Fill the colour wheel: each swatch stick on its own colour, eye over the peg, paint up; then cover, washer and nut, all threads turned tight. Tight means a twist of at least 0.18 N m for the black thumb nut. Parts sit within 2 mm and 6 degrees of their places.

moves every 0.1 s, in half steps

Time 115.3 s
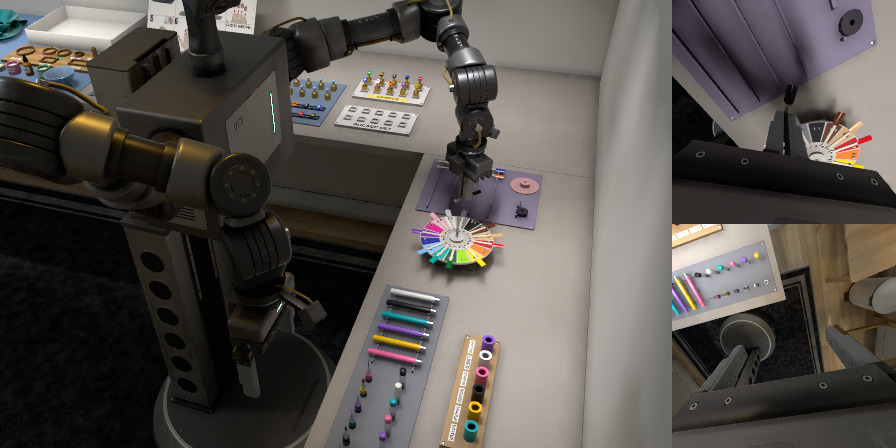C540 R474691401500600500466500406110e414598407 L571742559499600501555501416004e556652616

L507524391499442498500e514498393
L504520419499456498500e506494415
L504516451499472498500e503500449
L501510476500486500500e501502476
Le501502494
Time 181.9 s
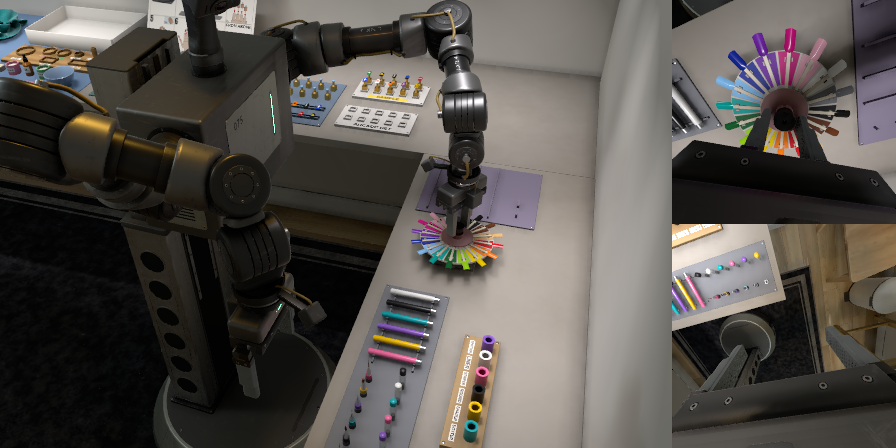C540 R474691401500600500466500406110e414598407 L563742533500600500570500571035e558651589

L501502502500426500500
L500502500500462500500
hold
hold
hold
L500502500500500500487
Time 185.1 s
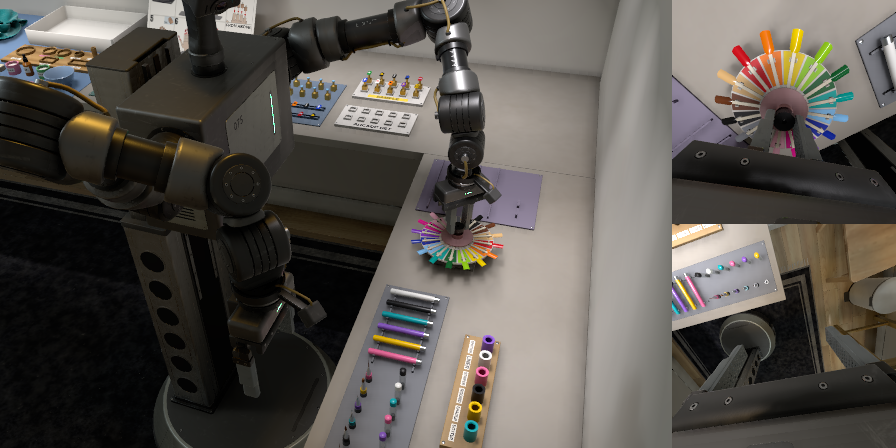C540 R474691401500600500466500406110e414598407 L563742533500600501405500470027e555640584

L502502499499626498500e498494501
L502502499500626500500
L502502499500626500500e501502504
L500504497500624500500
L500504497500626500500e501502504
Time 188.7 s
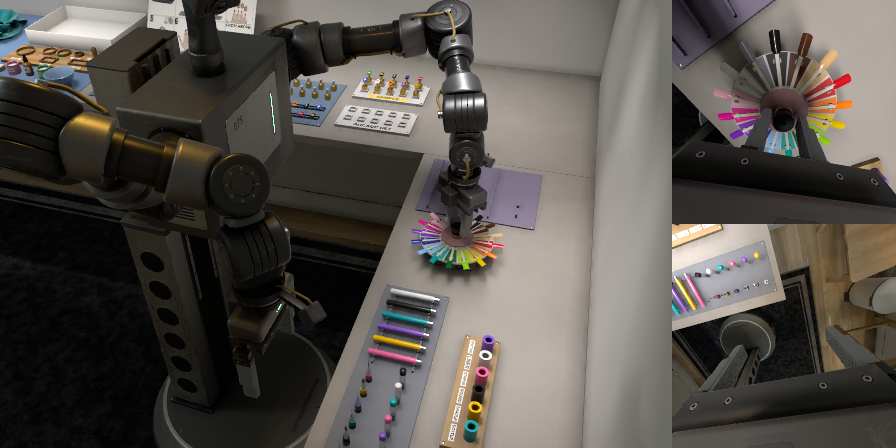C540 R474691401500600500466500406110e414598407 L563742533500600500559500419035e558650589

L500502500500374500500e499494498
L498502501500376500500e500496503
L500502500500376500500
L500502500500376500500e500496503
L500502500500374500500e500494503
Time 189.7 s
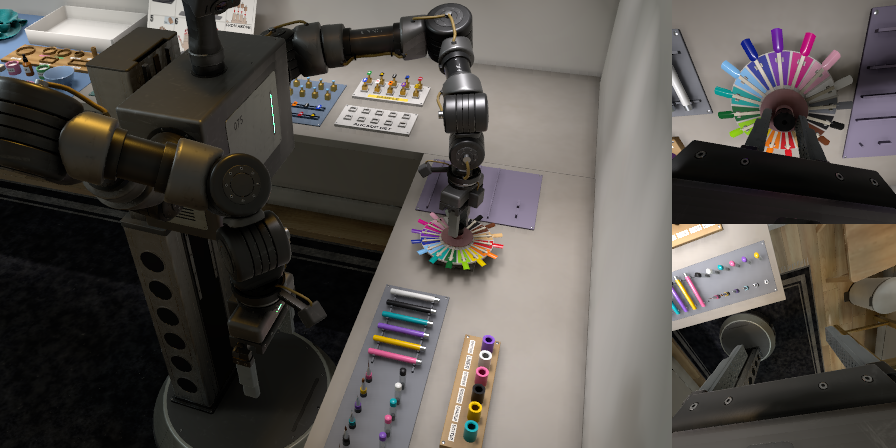C540 R474691401500600500466500406110e414598407 L563742533500600500555500583035e559653589

hold
hold
hold
L502502499498500501487
hold
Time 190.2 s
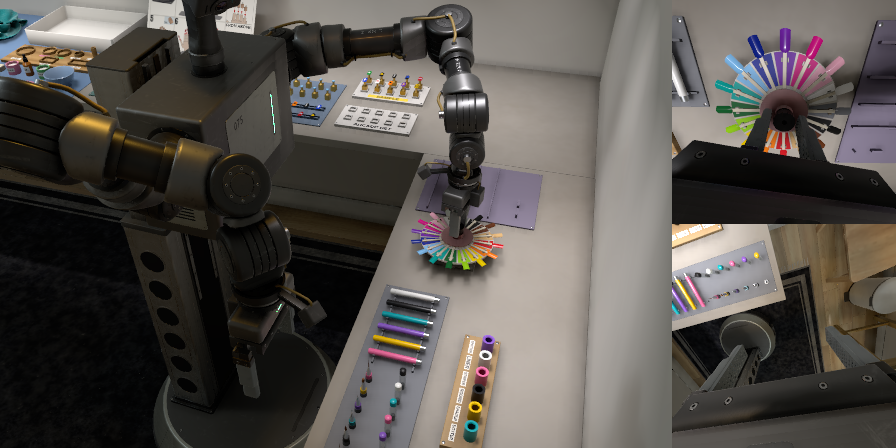C540 R474691401500600500466500406110e414598407 L563742533500600500550500586031e559653589

L500502500
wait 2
L498502501500502500494
L498502501500518500500e497486497
L498502501500546500500
L498502501500580500500
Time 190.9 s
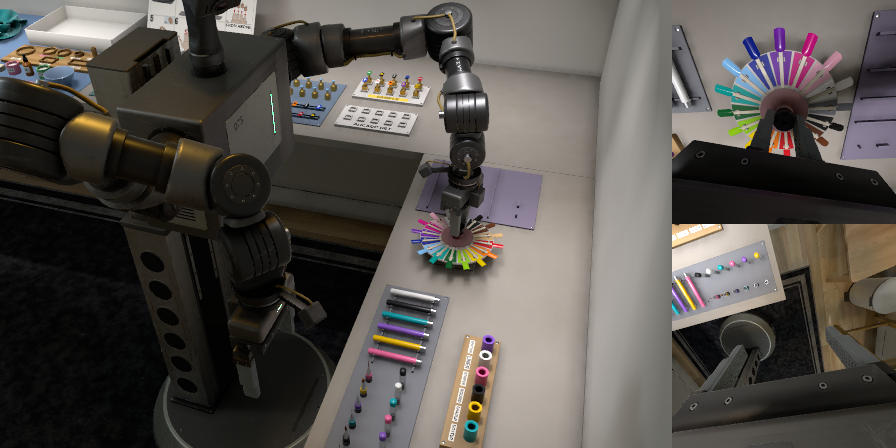C540 R474691401500600500466500406110e414598407 L563742533500600500561500579027e558652589

L500502500500604500500
L500502500500618500500e496476495
L500502500500624500500
L501502502500626500500e494468492
L501502502500626500500
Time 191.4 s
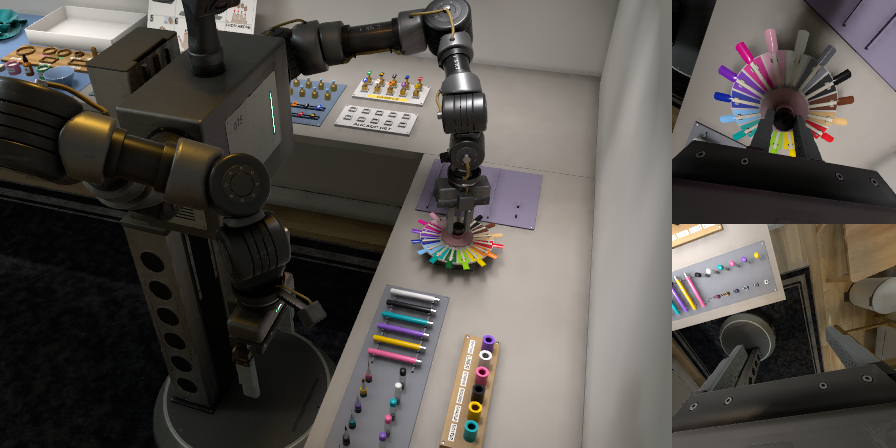C540 R474691401500600500466500406110e414598407 L563742533500600500600500497027e558647588

L501502502500624500500
L501502502500626500500
L501502502500626500500e492472491
L501502502500626500500
L503502500499626498500e490468488
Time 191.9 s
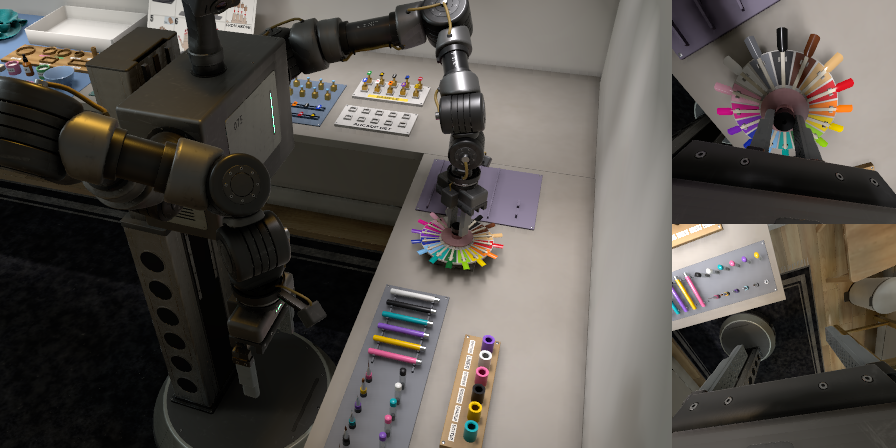C540 R474691401500600500466500406110e414598407 L562742533500600500548500412027e556642585

L503502500499626498500
L503502500499626498500e496488498
L503502500500626500500
L503502500500626500500e502502509
L503502500500624500500
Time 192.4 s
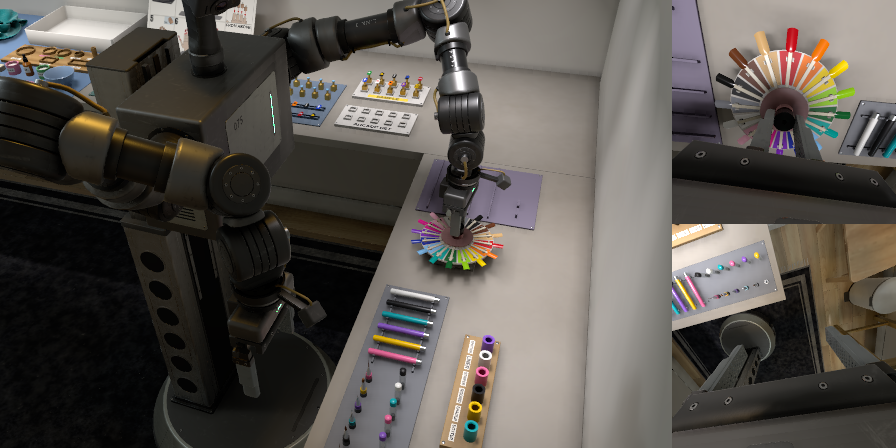C540 R474691401500600500466500406110e414598407 L562742533500600500448500415027e555640584

L503502497499624498500e502504506
L503502497499626498500
L502502499498626501500
L502502499498626501500e498496501
L502502499500624500500
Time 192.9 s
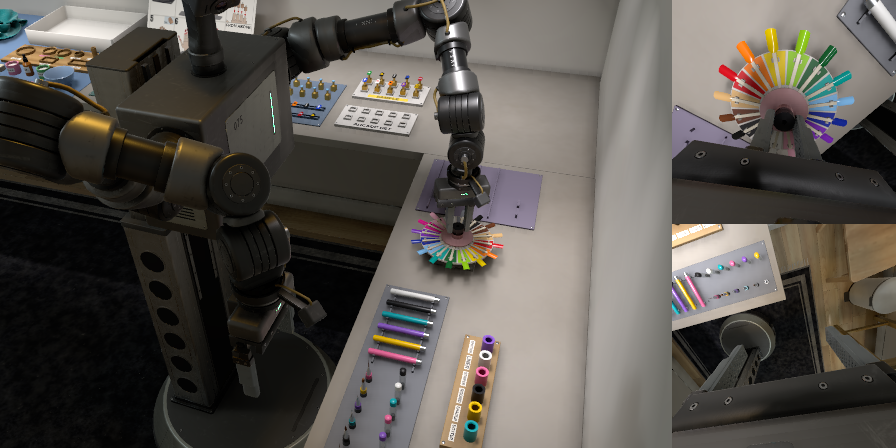C540 R474691401500600500466500406110e414598407 L563742533500600500400500502027e555639584

L500502497500624500500e501502504
L500502497500626500500
L500502497500626500500
L500502497500616500500
L499502498500602500500
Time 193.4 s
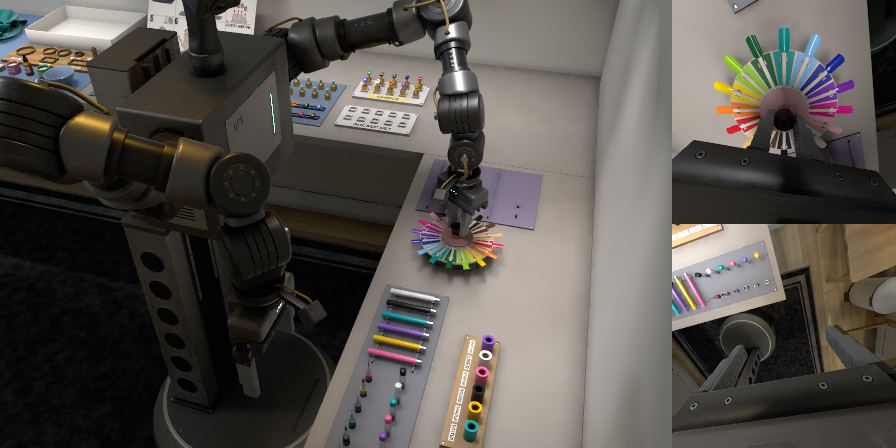C540 R474691401500600500466500406110e414598407 L563743533500600500449500586027e555638583

L499502498500574500500
L499502498500540500500
hold
hold
hold
L499502498500500500510
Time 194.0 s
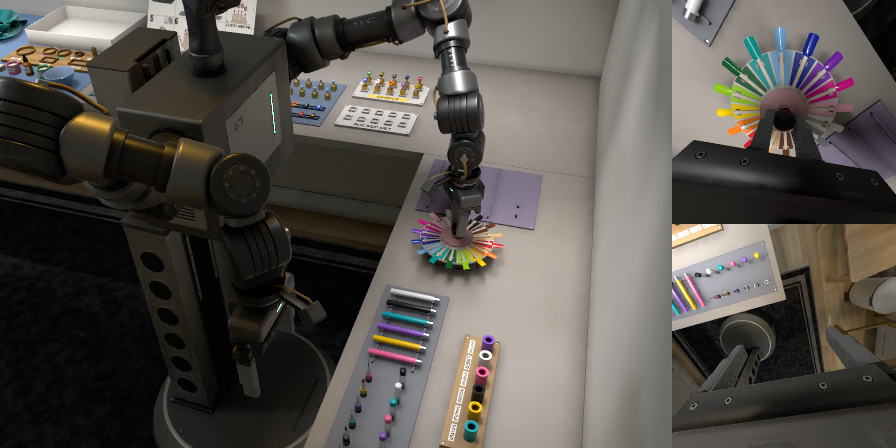C540 R474691401500600500466500406110e414598407 L563743533500600500480500598027e554636582

L499502498500500500508
hold
hold
L501502502500482500500
L501502502500452500500
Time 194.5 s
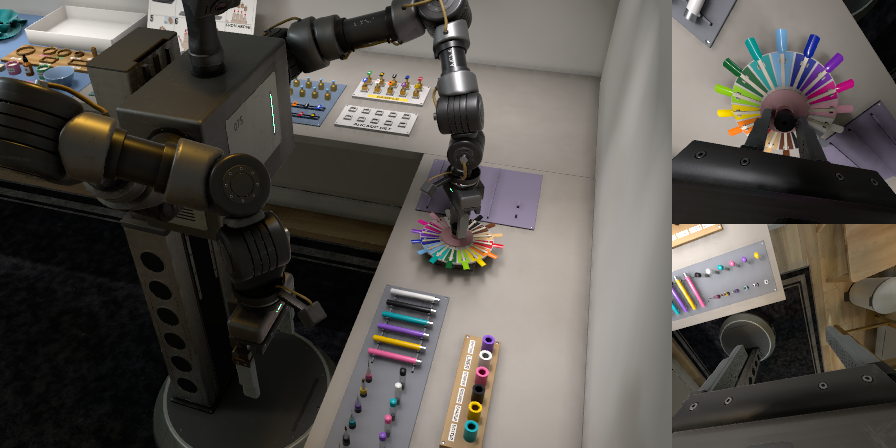C540 R474691401500600500466500406110e414598407 L563743533500600500478500597035e554637582

L501502502500420500500
L498502501500396500500
L498502501498382501500
L500502500500376500500
L500504500500376500500
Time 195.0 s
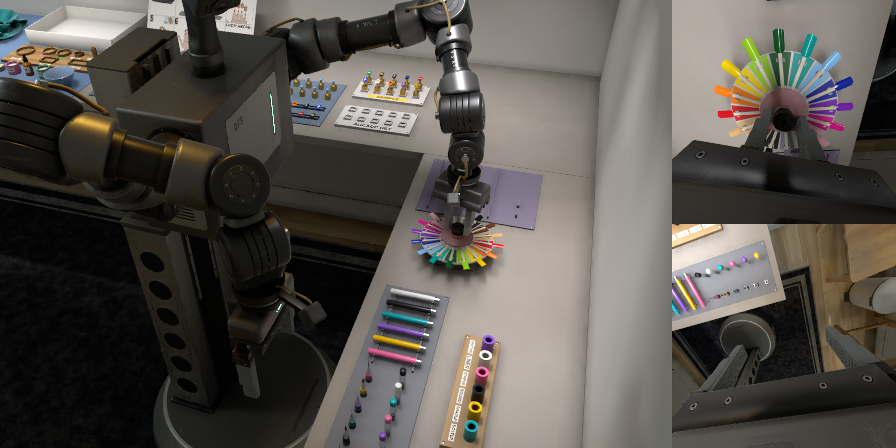C540 R474691401500600500466500406110e414598407 L563742533500600500413500549035e556642586

L500502500500374500500e505514509
L500502500500374500500
L500500500500376500500
L500502500500376500500
L501504502500376500500
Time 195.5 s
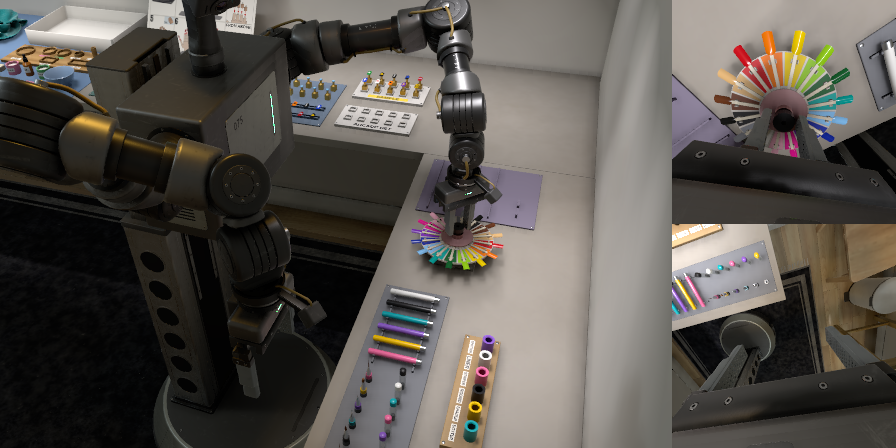C540 R474691401500600500466500406110e414598407 L563742533500600500414500449035e558647588

L501502502500376500500
L498502501500376500500e502512506
L500502500500376500500e499496498
L499502498500376500500e499492498
L500502500500376500500
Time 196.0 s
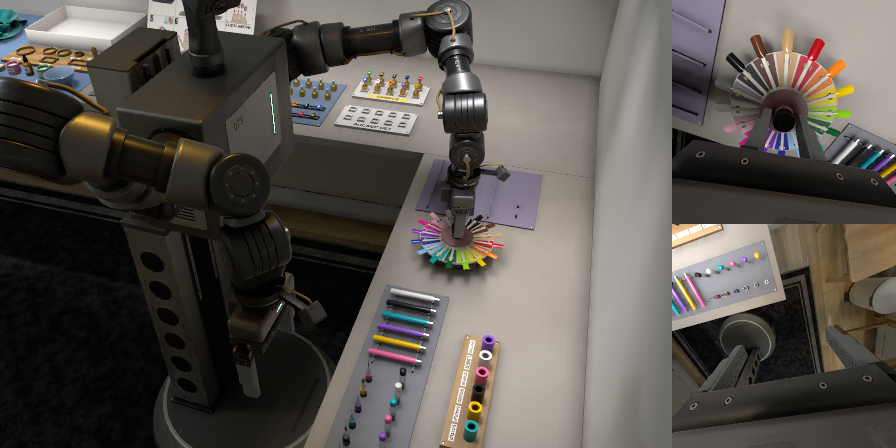C540 R474691401500600500466500406110e414598407 L563742533500600500500500400035e558650589

L500502500500374500500e499492498
L500504500500374500500
L500500500500374500500e499496498
L498502501500376500500e499494498
L500502500500376500500
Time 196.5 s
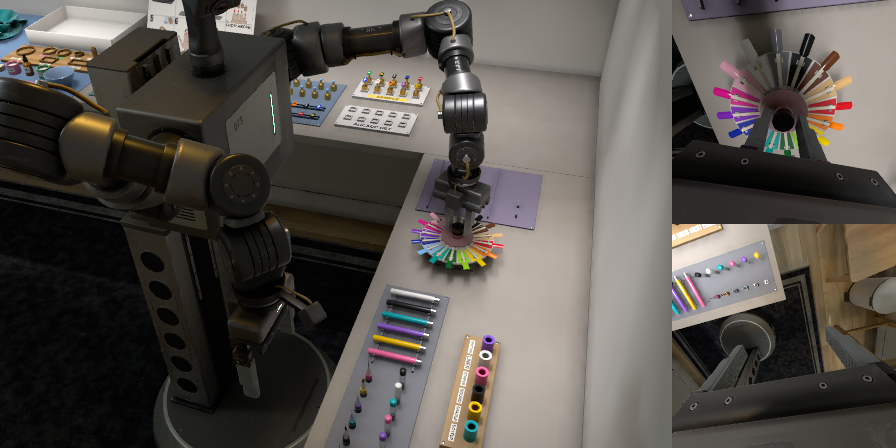C540 R474691401500600500466500406110e414598407 L563742533500600500586500450035e558650589

L500502500500376500500e499492498
L498504501498374501500e498492501
L500502500500376500500
L498502501500376500500e501502504
L500502500500384500500e500494503
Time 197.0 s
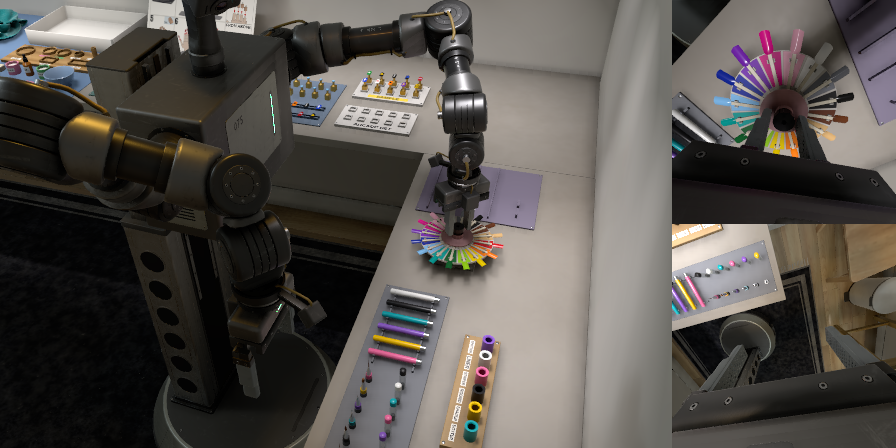C540 R474691401500600500466500406110e414598407 L563743533500600500587500549035e558651589

L500502500498396501500
L500502500500426500500
L500502500500462500500
L500502500500488500500
hold
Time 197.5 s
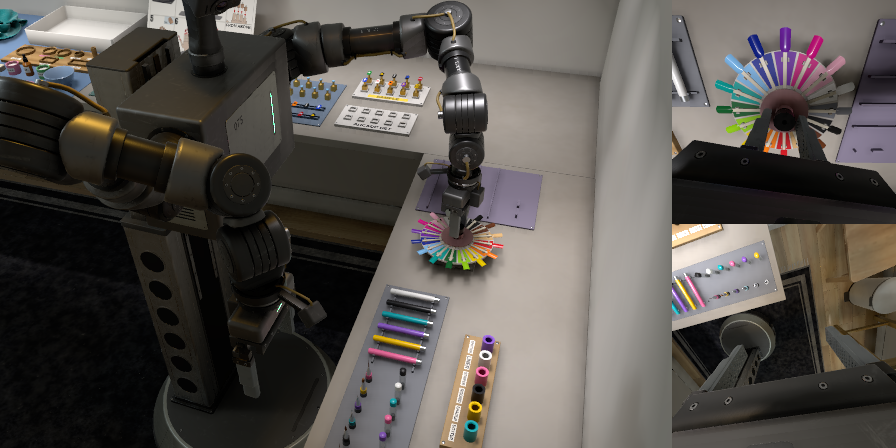C540 R474691401500600500466500406110e414598407 L563742533500600500550500586035e558651589

hold
L500502500500500500487
hold
hold
hold
L500502500500506500500
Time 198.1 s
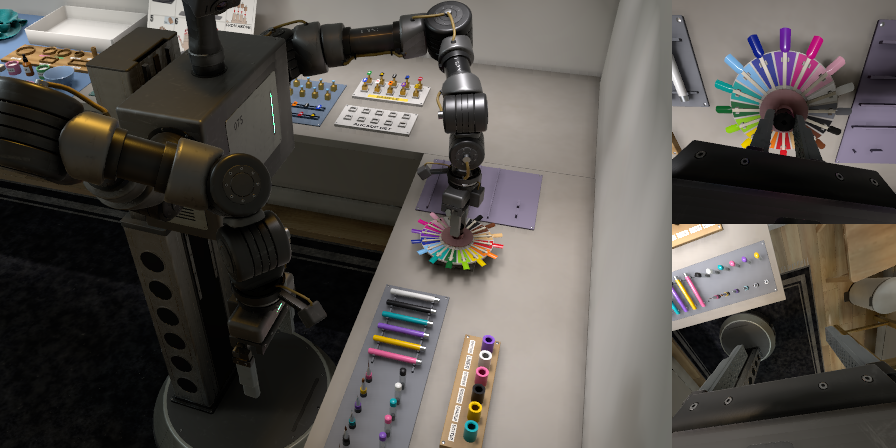C540 R474691401500600500466500406110e414598407 L563743533500600500550500586027e558651589

L500502500500532500494e497484497
L500502500500562500500
L500502500500594500500
L500502500500614500500e495476494
L500502500500622500500
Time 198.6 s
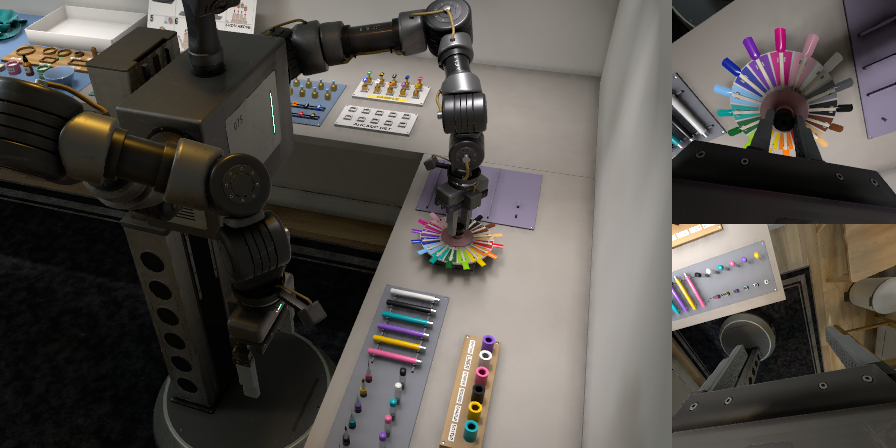C540 R474691401500600500466500406110e414598407 L563743533500600500588500547027e558648588

L500502500500624500500
L500502500500626500500e492470491
L500502500500626500500
L501502502500626500500
L501502502500624500500
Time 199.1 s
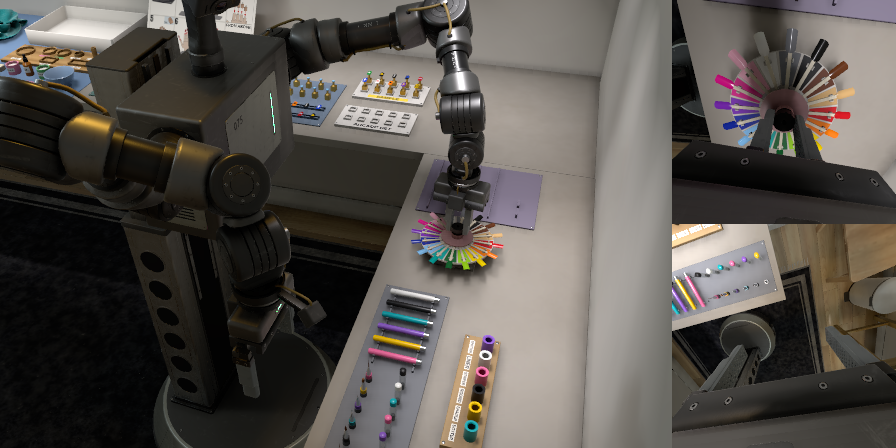C540 R474691401500600500466500406110e414598407 L563743533500600500585500448027e556643586

L501502502500626500500e490470488
L503502500500624500500e495484494
L503502500500624500500
L503502500500624500500e500498503
L503502500499624498500
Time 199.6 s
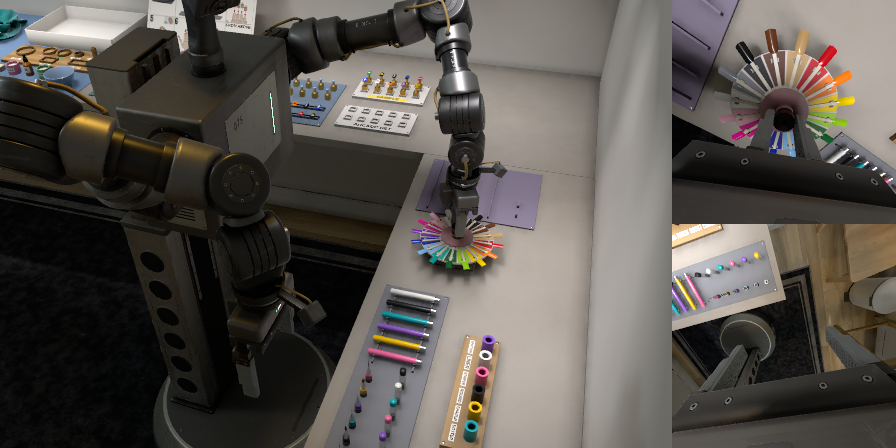C540 R474691401500600500466500406110e414598407 L563743533499600500498500400027e555640584

L502502499499624498500e500496503
L502502499499624498500e501500504
L502502499500624500500
L502502499500626500500e498494501
L502502499500626500500e500496503
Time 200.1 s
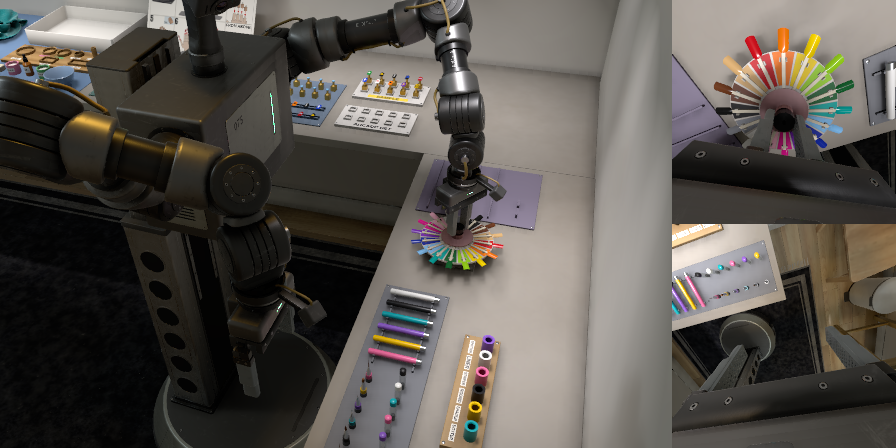C540 R474691401500600500466500406110e414598407 L563743533500600500413500451027e555640584

L502502499500626500500
L502502499500626500500e500498503
L502502499500626500500
L502502499498626501500e501502504
L502502499498626501500
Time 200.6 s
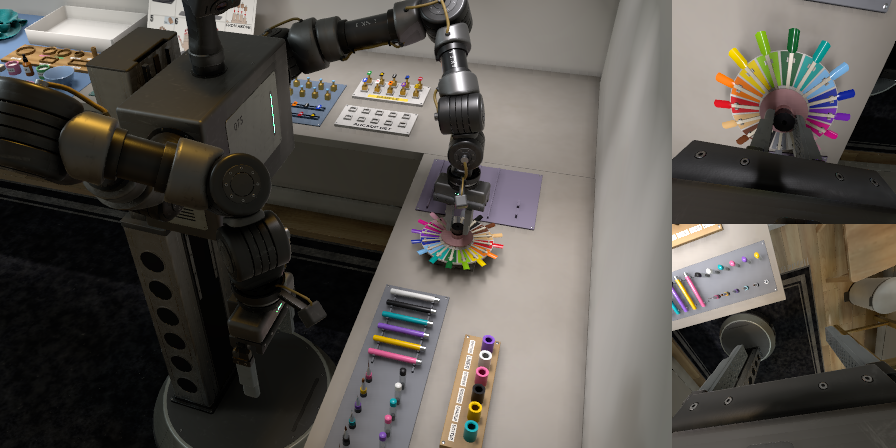C540 R474691401500600500466500406110e414598407 L563743533500600500414500551027e555640584

L502502499500622500500
L500502500500610500500
L500502500500590500500
L500502500500556500500
hold
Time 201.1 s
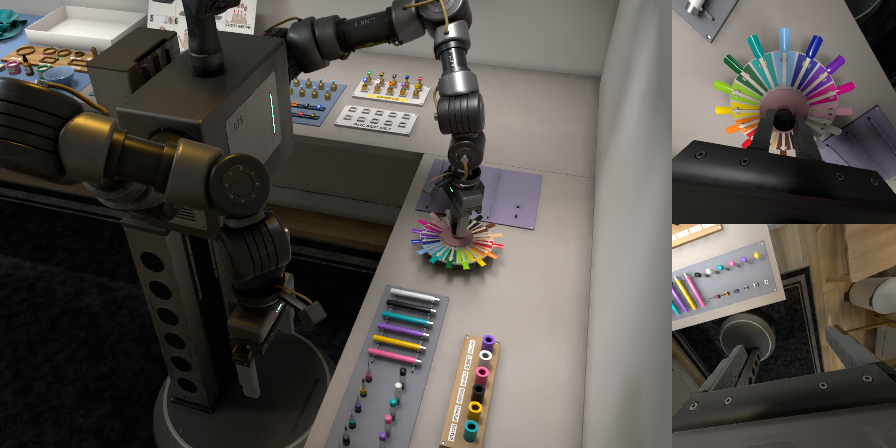C540 R474691401500600500466500406110e414598407 L563743533500600500478500598027e554637583

hold
hold
L500502500500500500510
L500502500500500500508
hold
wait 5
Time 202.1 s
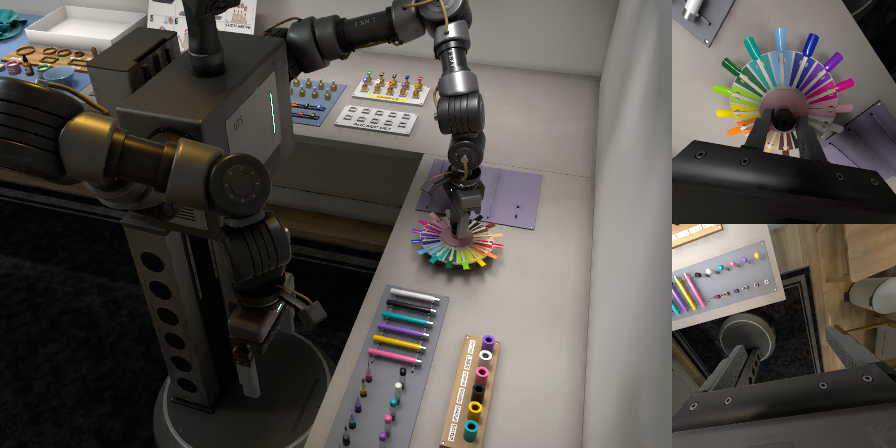C540 R474691401500600500466500406110e414598407 L563743533500600500480500598035e554637582

L500502500500494500500
L500502500500470500500
L500502500500440500500
L500502500500408500500
L500502500500390500500
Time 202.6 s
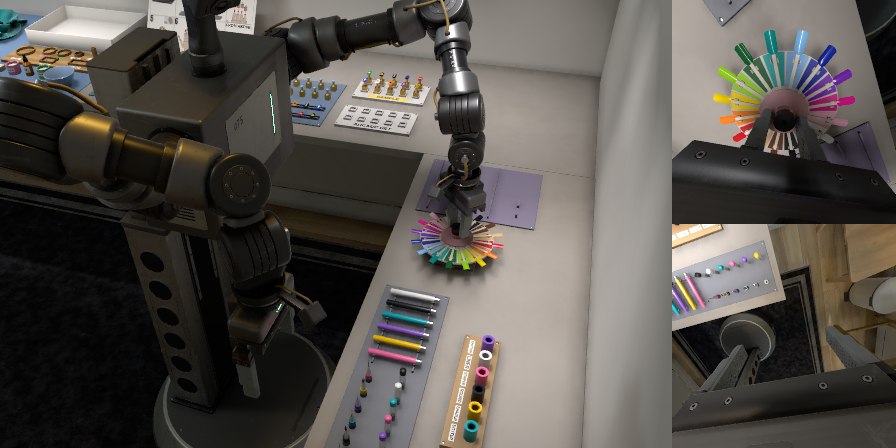C540 R474691401500600500466500406110e414598407 L563743533500600500448500585035e555639584

L501502502500380500500
L501502502500378500500
L500502500500378500500
L500502500500380500500e505514509
L500502500500378500500
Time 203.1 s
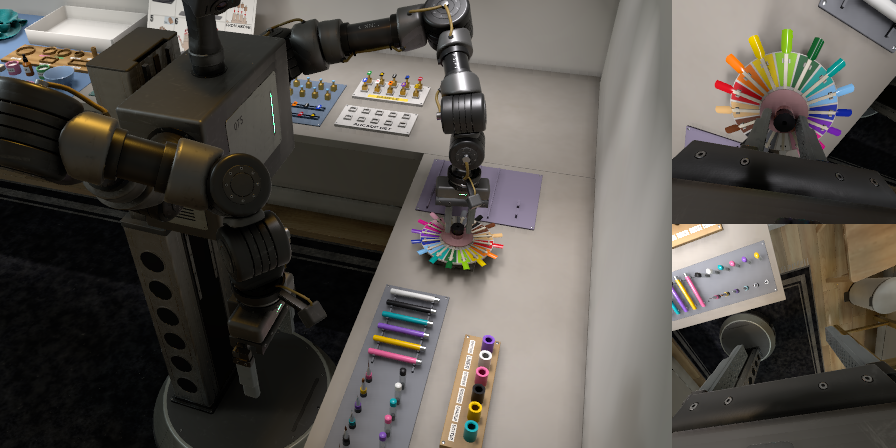C540 R474691401500600500466500406110e414598407 L563743533500600500400500502035e557645587

L500502500500378500500
L498502501500378500500
L500502500500378500500
L500502500500376500500e503516503
L500502500500378500500e500504500
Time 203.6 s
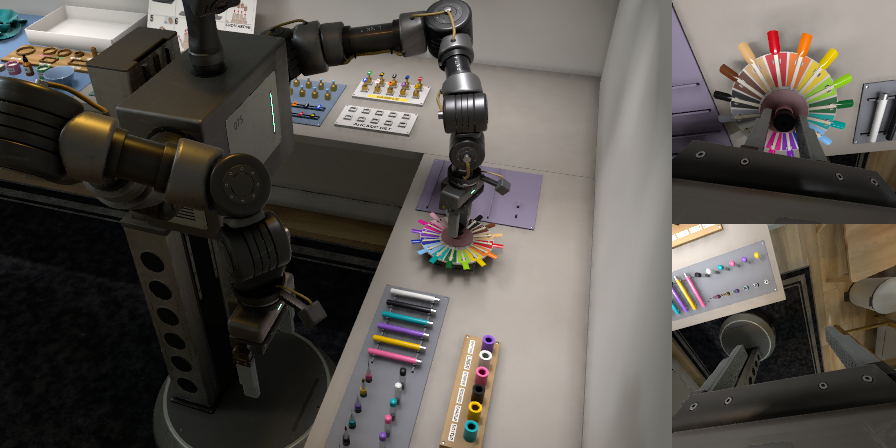C540 R474691401500600500466500406110e414598407 L563743533500600500446500416035e558650589

L498502501500378500500e497492497
L499502498500378500500
L500502500500378500500e500500500
L500502500500378500500e499494498
L500502500500378500500
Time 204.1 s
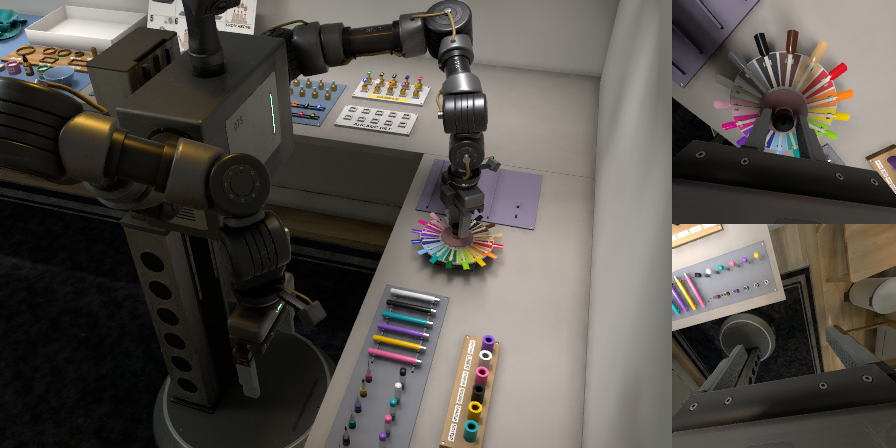C540 R474691401500600500466500406110e414598407 L563743533500600500544500410035e558650589

L497502500500382500500e499494498
L498502501500394500500e497486497
L500502500500412500500
L501502502501446502500
L501502502500476500500
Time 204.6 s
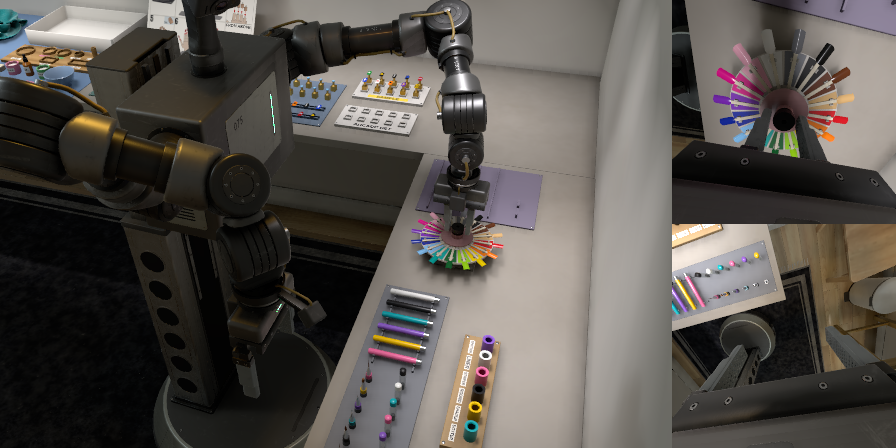C540 R474691401500600500466500406110e414598407 L563743533500600500595500468035e558650588

hold
hold
hold
L499502498498502501465
hold
L500502500500500500500
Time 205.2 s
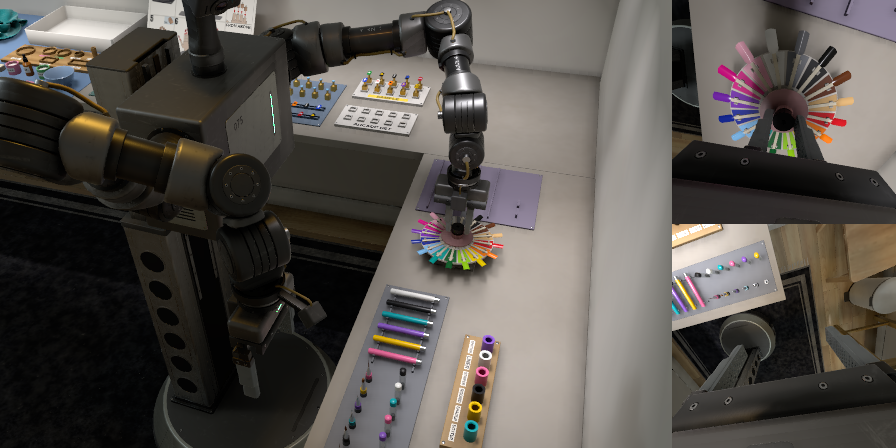C540 R474691401500600500466500406110e414598407 L563743533500600500595500470027e558650589

hold
hold
hold
L501502502500516500500
L501502502500542500500
L501502502500574500500
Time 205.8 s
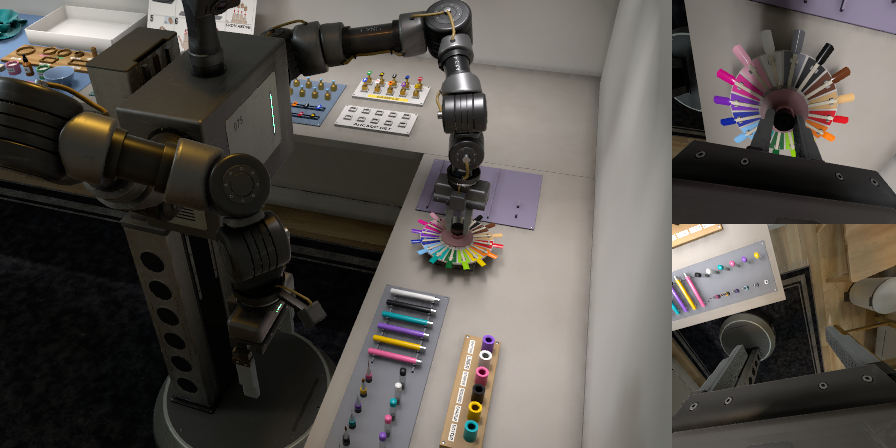C540 R474691401500600500466500406110e414598407 L563743533500600500592500460027e558650589

L501502502500598500500e494474489
L501502502500612500500
L503502500500616500500
L503502500500616500500
L502502499500616500500
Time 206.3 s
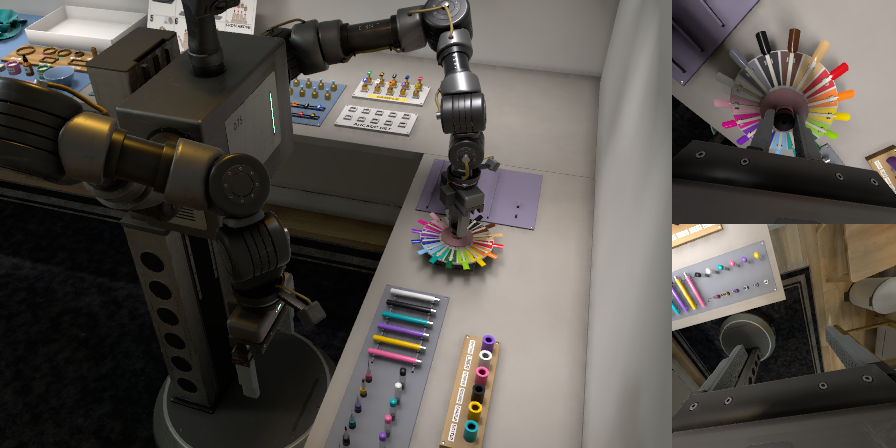C540 R474691401500600500466500406110e414598407 L563743533500600500526500403027e557645587

L502502499500616500500e493474488
L502502499500618500500
L502502499499616498500
L502502499499616498500
L502502499499618498500e495486494
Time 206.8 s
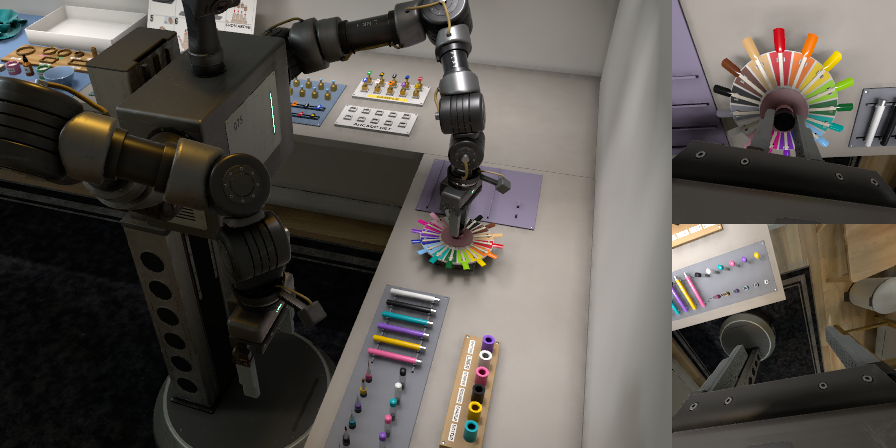C540 R474691401500600500466500406110e414598407 L563743533500600500436500423027e556641585

L502502499499618498500
L502502499499610498500
L502502499500596500500e501500504
L502502499500576500500
L502502499500558500500
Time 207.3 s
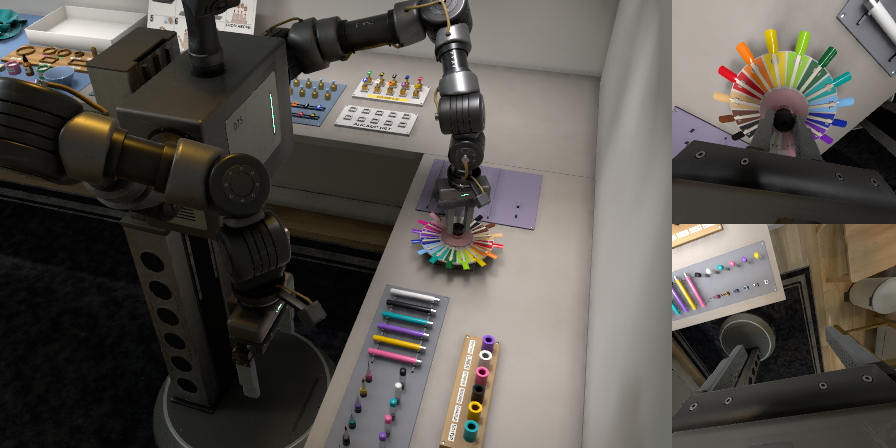C540 R474691401500600500466500406110e414598407 L563743533500600500400500497027e556640584

L501502502500540500500
hold
L503502503500508500500
hold
hold
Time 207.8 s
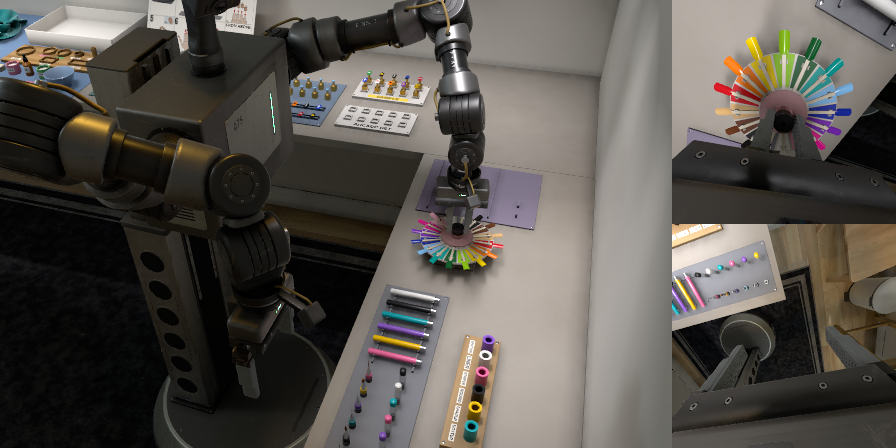C540 R474691401500600500466500406110e414598407 L563743533500600500401500515026e555640584

L500502500500500500500
hold
hold
hold
L501502502500500500524
hold
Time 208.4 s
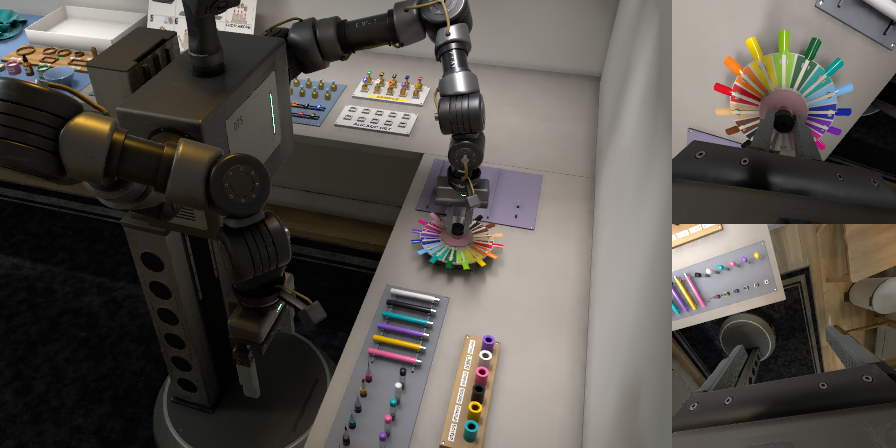C540 R474691401500600500466500406110e414598407 L563743533500600500401500515033e555640584

hold
hold
hold
L500488500
L498472501
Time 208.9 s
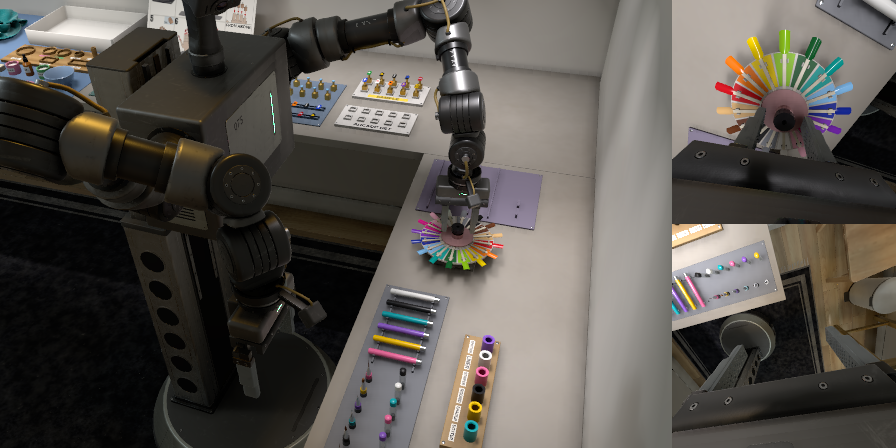C540 R474691401500600500466500406110e414598407 L563741533500600500401500515050e555639584

L492444506
L484422513
L474408519
L465404523
L465420523
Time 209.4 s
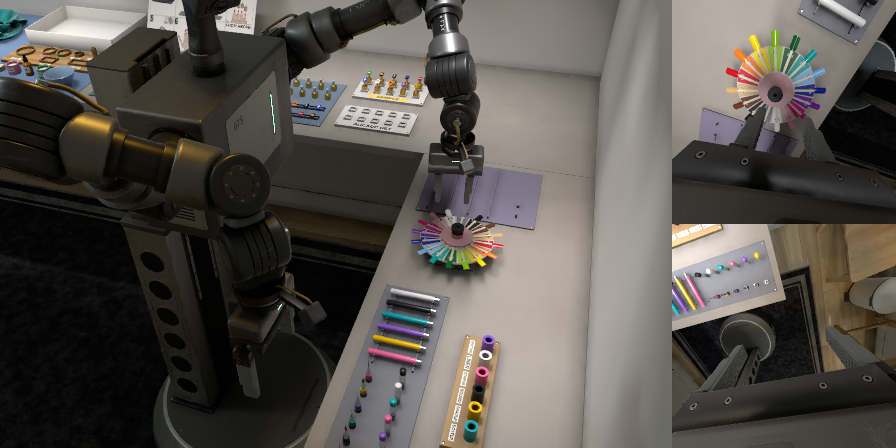C540 R474691401500600500466500406110e414598407 L557721536500600500401500515050e551626591

L471440518
L483468511
hold
L498502501
hold
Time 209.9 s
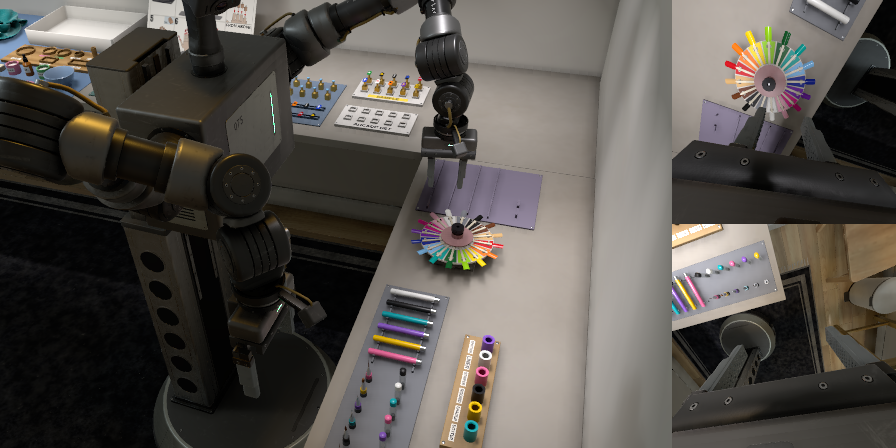C540 R474691401500600500466500406110e414598407 L554715538500600500401500515050e549621595

hold
hold
hold
hold
hold
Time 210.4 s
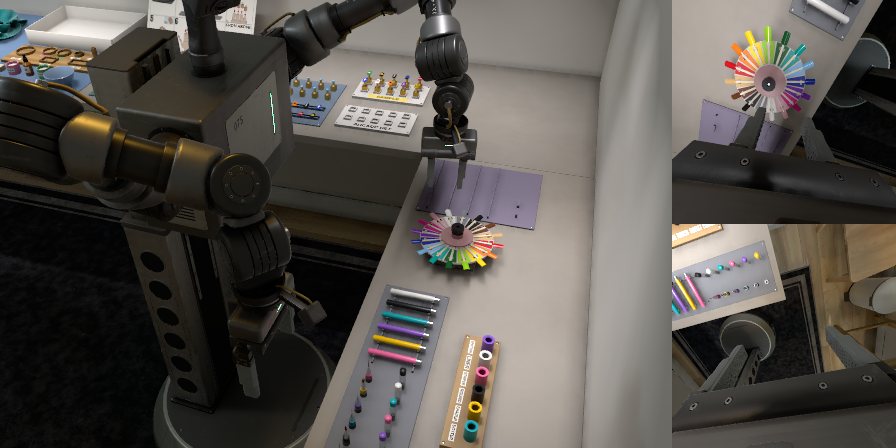C540 R474691401500600500466500406110e414598407 L554715538500600500401500515050e549621595

hold
hold
hold
hold
hold
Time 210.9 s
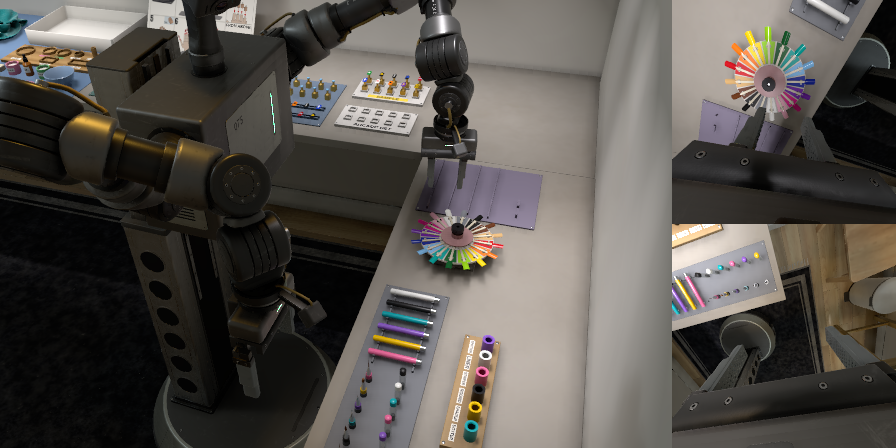C540 R474691401500600500466500406110e414598407 L554715538500600500401500515050e549621595

done
